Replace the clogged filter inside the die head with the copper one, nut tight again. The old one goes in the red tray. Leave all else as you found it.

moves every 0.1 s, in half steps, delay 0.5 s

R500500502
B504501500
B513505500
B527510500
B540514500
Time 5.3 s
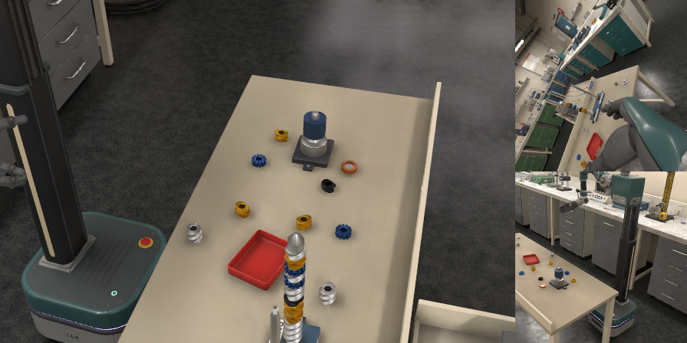C541 R387703501598512517512535407096t515488623i521606624m504606625r487607622l472604602e334611515

B549517500
B553518500
B552518499
B547516499
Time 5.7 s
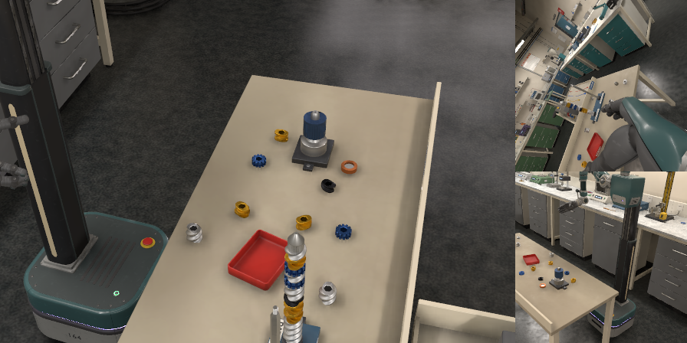C541 R389703501598511517512535407096t515488623i521606624m504606625r487607622l472604602e336612515

B538513499
R495498503 B526509500
B513505500
hold
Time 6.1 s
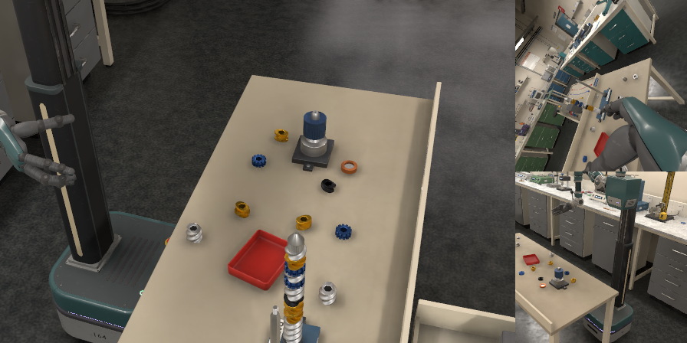C541 R412703501598512517512535407096t515488623i521606624m504606625r487607622l472604602e356611515

hold
hold
hold
hold
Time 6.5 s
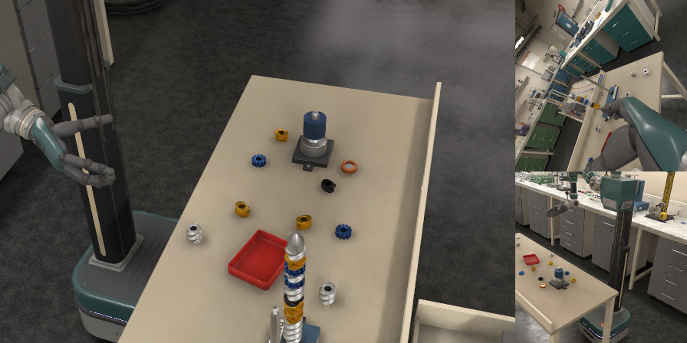C541 R428703501598512517512535407096t515488623i521606624m504606625r487607622l472604602e373612516

hold
hold
hold
hold
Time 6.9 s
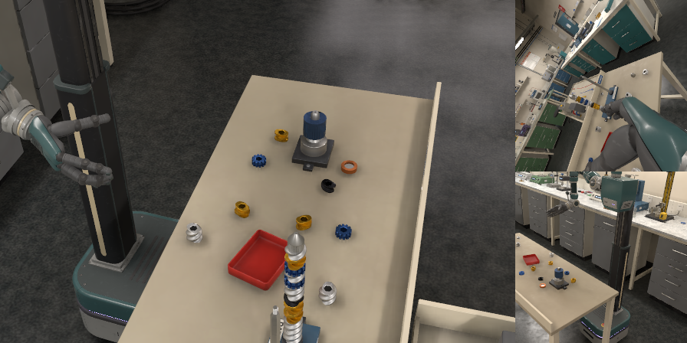C541 R426703501598512517512535407096t515488623i521606624m504606625r487607622l472604602e374611516

hold
Rr500497501
Ri501500500m501500500r500476499l501488505
Ri502500500m502500500r501442481l504457504
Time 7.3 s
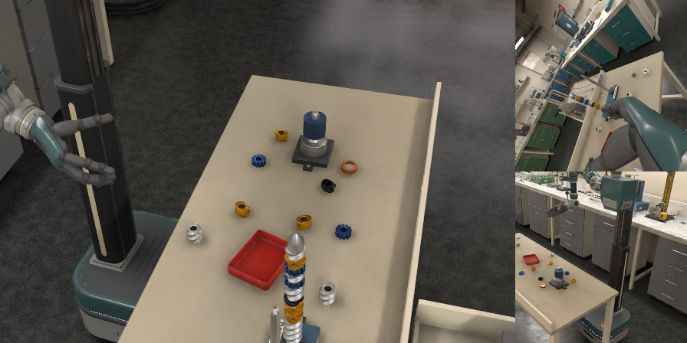C541 R427703501598512517512535407096t515488623i521606624m504606625r487607622l472604602e374611516

Ri502500500r502441455l507438480
Rr502464451l505451456
Rr501490469l503479458
Rr501499489l500499477
Rl501500495
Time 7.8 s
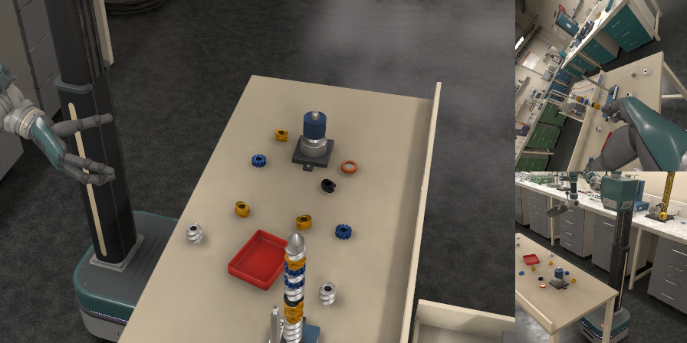C541 R427703501598512517512535407096t515488623i522605624m505606625r487589622l473596606e374611516

Rr500500498l501500498
R505500505500498498500r500501496l500501497
R513500513501494496500r500500498l500500498
R523502521503490493500r500500498l500500499
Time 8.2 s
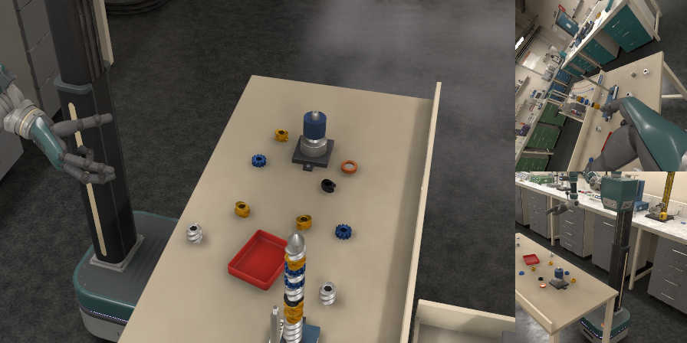C541 R427703501598512517512535407096t515488623i523606624m506606625r489540571l478538565e374611516

R534504531506484490500r500500499
R544504541507478486500e494530493
R553502552507472484500e492538493
R559500563506468480500e496544491
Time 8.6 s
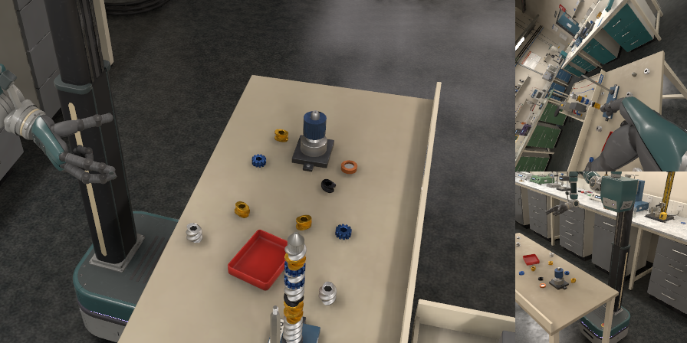C541 R427703502598511518513535407096t515488623i523606624m506606625r490540568l479539560e374612516

R563500572507462478500e503550487
R567496581507456476500e504556489
R569492591505452474500
R567488600502448471500
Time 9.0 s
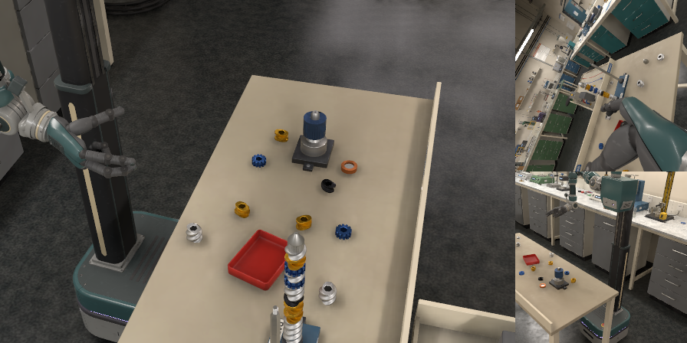C541 R435704509595502531528537411096t515488623i523606624m506606625r490540567l479539560e374616514

R563486607499444469500
R559484610495440470500
R554482613491438469500
R546484613486436466500
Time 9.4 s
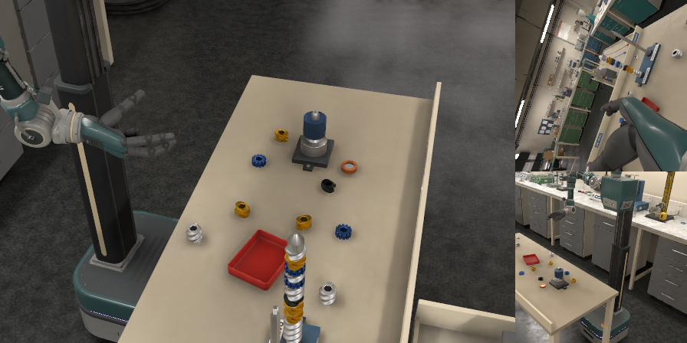C541 R448703525582485556557535425096t515488623i523606624m506606625r490540567l479539560e374625512

R539488612480436466500e557562491
R534494607474436467500
R531498604467436464500
R529508594463438463500
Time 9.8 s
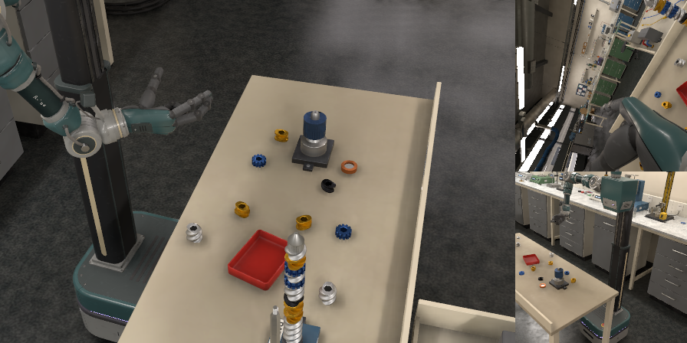C541 R459699548548471583588518456096t515488623i523606624m506606625r490540567l479539560e379639510

R530514581459442462500
R536518572454446461500
R542522560450452460500
R552524550448458458500
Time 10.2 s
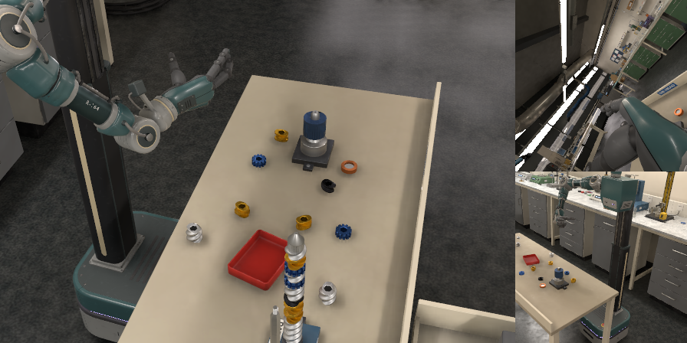C541 R465698571499478598600492499096t515488623i523606624m506606625r490540567l479539560e389651508

R560524540447462456500
R571518531447466456500
R577512524447472456500e584486518
R584506518449478456500e579484521
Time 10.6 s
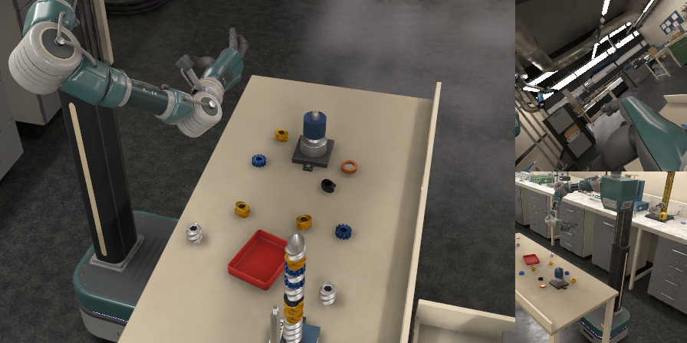C541 R471702587458513590585472544096t515488623i523606624m506606625r490540567l479539560e407660508

R587498513453482455500e573478523
R590486511456486457500e569470524
R590480511460488458500e563470525
R587474511462490459500e557472526
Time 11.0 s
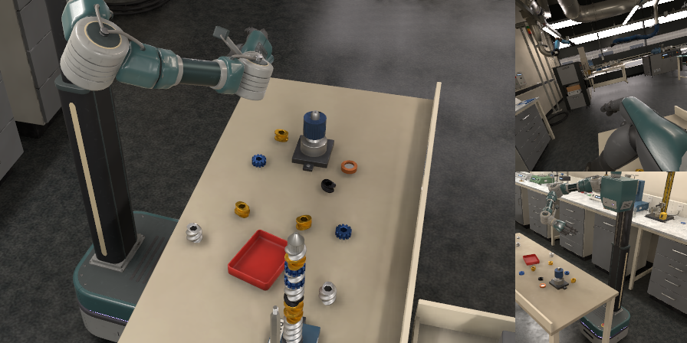C541 R484709593447557563560472575096t515488623i523606624m506606625r490540567l479539560e427660511

R580470511467492462500
R572466509472496467500
R561468509477496472500
R551468509480496476500e529482518
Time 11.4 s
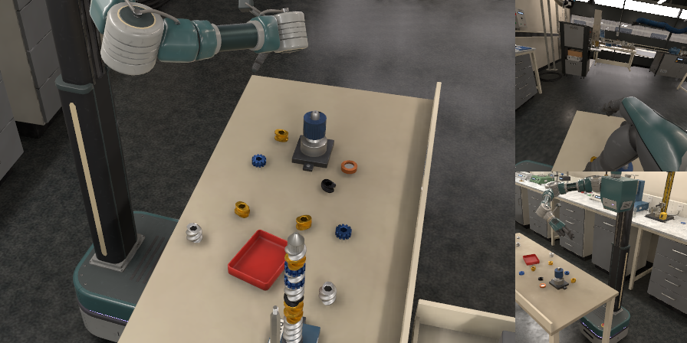C541 R503709594463587533543484589096t515488623i523606624m506606625r490540567l479539560e443655516

R541472509485498479500
R530478508488500484500
R517486504493500489500
hold
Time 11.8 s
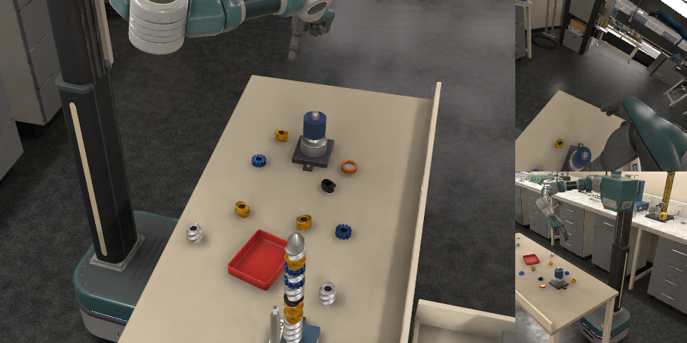C541 R520704595486598511535495593096t515488623i523606624m506606625r490540567l479539560e454649521

hold
R499500504
R499500504
hold
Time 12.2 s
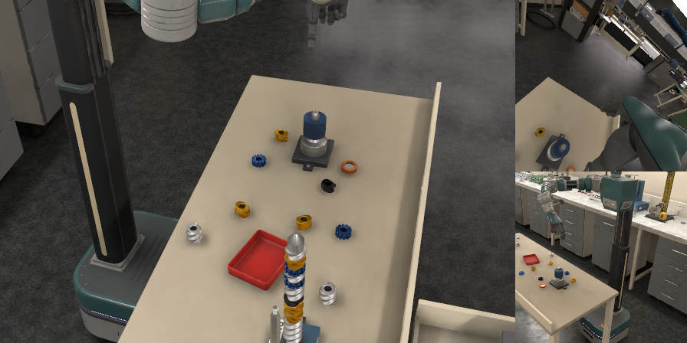C541 R529699596499600501533500594096t515488623i523606624m506606625r490540567l479539560e459645524

R497506503e500508500
R497516503e500520500
R498530502e502532502
R498540502e502544502
